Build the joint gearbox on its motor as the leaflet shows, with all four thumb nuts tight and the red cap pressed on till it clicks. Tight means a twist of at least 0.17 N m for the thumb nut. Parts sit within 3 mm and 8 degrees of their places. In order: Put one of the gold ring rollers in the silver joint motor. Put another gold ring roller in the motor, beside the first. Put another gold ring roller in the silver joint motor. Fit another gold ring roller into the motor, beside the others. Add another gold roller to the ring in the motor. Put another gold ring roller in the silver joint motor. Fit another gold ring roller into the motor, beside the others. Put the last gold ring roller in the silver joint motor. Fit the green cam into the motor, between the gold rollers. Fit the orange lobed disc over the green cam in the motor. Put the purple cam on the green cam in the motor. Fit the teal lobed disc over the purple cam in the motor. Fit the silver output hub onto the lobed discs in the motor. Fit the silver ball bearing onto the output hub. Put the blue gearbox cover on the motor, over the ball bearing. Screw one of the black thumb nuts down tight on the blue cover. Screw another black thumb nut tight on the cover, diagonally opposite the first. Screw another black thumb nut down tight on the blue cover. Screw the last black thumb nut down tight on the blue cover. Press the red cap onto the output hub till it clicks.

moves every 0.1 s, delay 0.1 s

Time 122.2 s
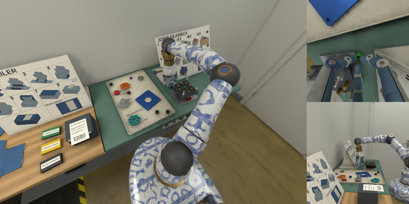C553 R532648393512598484528512595016t500484646i514508647m486508646e570578336

R500509500
R500506500
R500503500
R500501500
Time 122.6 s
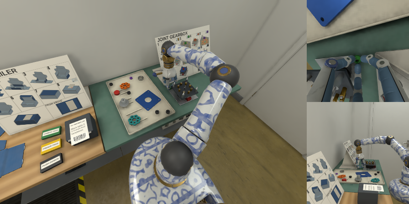C553 R532651393511598484528512595016t500484646i514508647m486508646e570580336

R500501500
R499501500502500501500t500499501
R498501500504500502500
R498501500507500504500
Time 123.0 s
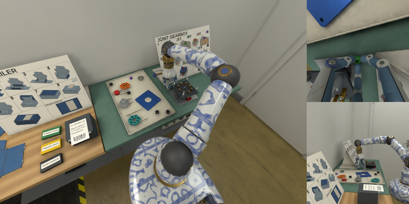C553 R531652393510599487528510595017t500483647i514508647m486508646e571579335

R497501500510500505500
R495501499509500505500
R493501498505500505500
R490501498502500505500
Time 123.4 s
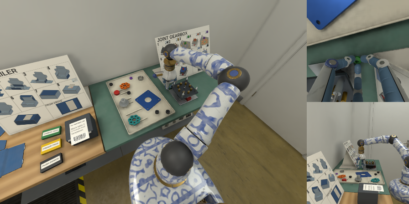C553 R529652393503600498528501596017t500483647i514508647m486508646e576578330

R491500497501500503500
R491500496501500502500
R491500496
R494500498
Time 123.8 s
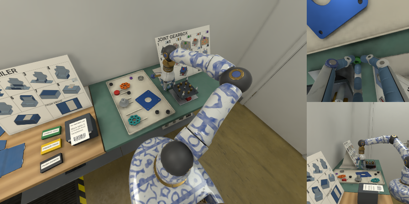C553 R525652392500600499528501596017t500483647i514508647m486508646e577578330

hold
R500497500m499500501
R500495500
R500496500
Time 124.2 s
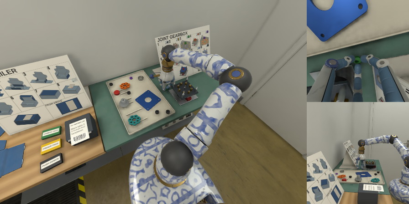C553 R524651391500600499528501596017t500483647i514508647m485508647e576577330

hold
Rm501500499
hold
R500498500t500498500i502501500m499501500
R500493500t500496499i504502500m496502500
R500486500e500497498
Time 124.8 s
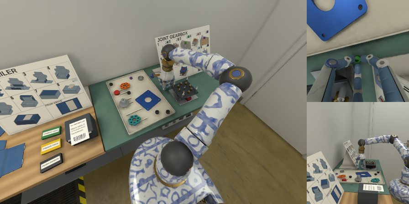C553 R524650391500600499528501596018t500482647i515508647m485508647e576576329

R500478500t500498500e499494497
R500474500500498500500e497492497
R500480500500487500500
R500490500500474500500
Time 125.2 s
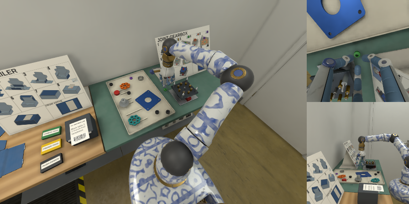C553 R525641392500600500524500597025t500479647i518510647m482510647e576574328

R501495500500465500500
R501496500500462499500
R501498500500475499500
hold
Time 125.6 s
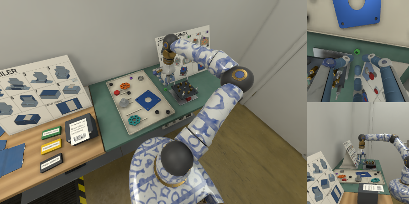C553 R525638392500600500475500597025t500479647i518510647m482510647e577577329

hold
hold
hold
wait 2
R500501500500509500500e501502500
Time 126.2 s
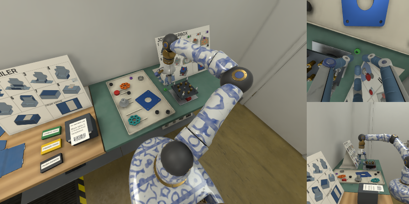C553 R525639392500600500472500596025t500479647i518510647m482510647e577577329

R500502500500518500500
R500502500500522500500
R500502499500520500500
R500503499500513501500
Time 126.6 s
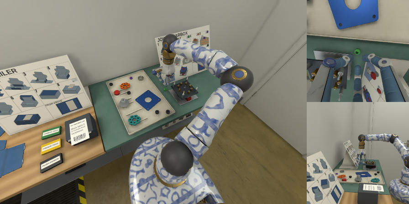C553 R525639391500600499498501600025t500479647i518510647m482510647e576576329

R500503500
R500506500
R500511500
R500513500
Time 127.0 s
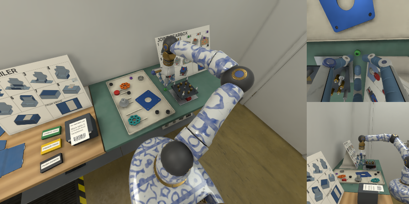C553 R525642391500600499505501600025t500479647i518510647m482510647e577576328

R500514500
R500515500
R500515500
R500514500e503508503
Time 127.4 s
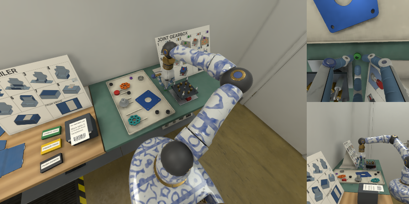C553 R525648391499600499505501600025t500479647i518510647m482510647e577578329

R500514500e503509504
R500511500
R500506500
hold
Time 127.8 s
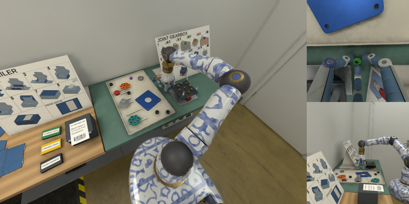C553 R525654391499600499505501600025t500480647i518510647m482510646e578581330

hold
Rt500505500i496498500m504498500
hold
R500501500t500505500i495498500m504498500
Rt500500499i495497500m500500499
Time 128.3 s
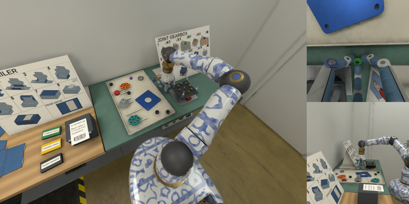C553 R525654391499600499505501600019t500483647i515509647m484509647e578581331

Rt500503498i497498498m503498498
hold
hold
Rm503498499
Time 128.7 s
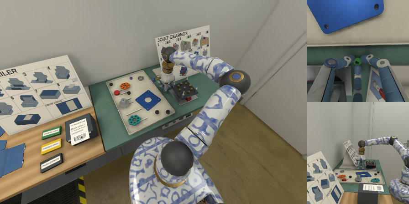C553 R525654391499600500505500600018t500483646i514508646m484509646e578581330

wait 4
R500499500
R500496500
R500492500
R500490499
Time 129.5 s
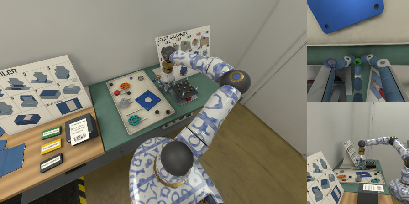C553 R525653391499600500505501600018t500483646i514508646m484509646e578580330

R500485500
R500476500
R500468500500493500500
R500463500500480499500
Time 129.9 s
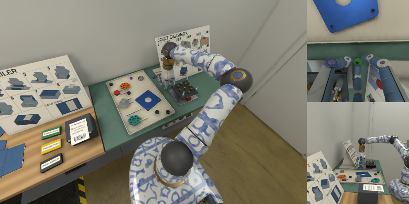C553 R525644391499600500504500600018t500483646i514508646m484509646e577576328

R501465500500467499500e498499501
R502471499500458500500e501505503
R504477499499454500500e502506503
R505482498499452500500
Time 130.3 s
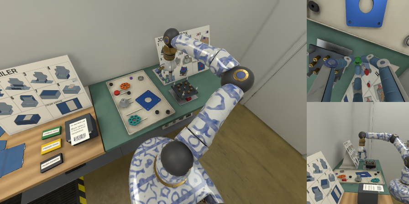C553 R525631391500600500461500592018t500483646i514508646m484509646e577576328

R507486498500452499500e501498497
R510490497500453499500e503497494
R512492495500453500500e504495492
R514496495500452500500e507499491
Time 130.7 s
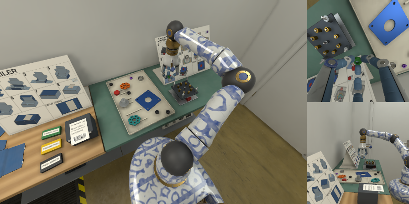C553 R529625390500600499410500543018t500483646i514508646m484509646e578576328

R514498495500452500500t500502500m503497499e507498490
R515499495500453500500e507497490
R516499494500453499500e508498489
R517500494500452499500e509501490
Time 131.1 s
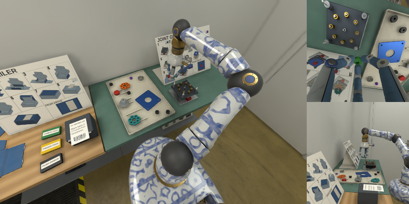C553 R535623388499600499404499473018t500483647i514508646m484509647e581575323

R517500495500452500500e509501489
R517500494500452500500t500503499i499499500e508498487
R517501494500453500500e509501488
R518502494500453500500e509501488
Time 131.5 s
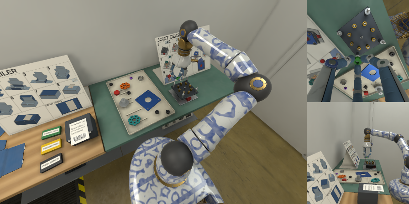C553 R543623385500600499454499411018t500483647i515508647m485508647e586576317

R519505494500453500500e511505489
R519509493500453500500
R516511494500458500500
R512510496500470500500
